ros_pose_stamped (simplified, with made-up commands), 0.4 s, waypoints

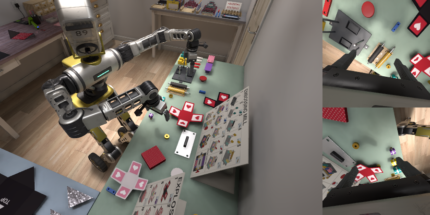R 445 34 133, -1 31 -95, -100 -3 0, 110. L 387 450 173, -1 7 -100, 63 -77 -6, 110. Base. Camera 784 -421 774, -39 57 -72, 81 59 2
right_pose: {position: {x: 0.4452, y: 0.0340, z: 0.1327}, orientation: {x: -0.710, y: 0.686, z: 0.113, w: 0.108}}
right_gripper: {position: 0.1100}
left_pose: {position: {x: 0.3865, y: 0.4499, z: 0.1727}, orientation: {x: -0.942, y: -0.335, z: -0.007, w: 0.033}}
left_gripper: {position: 0.1100}
base: {forward: 0.0000, left: 0.0000, turn_left: 0.000}

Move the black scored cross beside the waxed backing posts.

right_pose: {position: {x: 0.4448, y: 0.0340, z: 0.1329}, orientation: {x: -0.710, y: 0.686, z: 0.112, w: 0.108}}
left_pose: {position: {x: 0.3856, y: 0.4502, z: 0.1728}, orientation: {x: -0.942, y: -0.335, z: -0.008, w: 0.033}}
base: {forward: 0.0380, left: -0.0037, turn_left: -0.218}
